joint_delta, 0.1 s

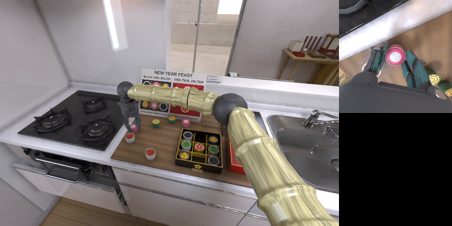R joints 90 -4 84 69 92 84 29, 754 304 56, 0 0 -100, 70 -71 0, 48. Torso joints 642. Base. Camera 136 11 653, 78 10 -61, 13 -99 0

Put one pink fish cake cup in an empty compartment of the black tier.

R504501502501503503500499 B500500500
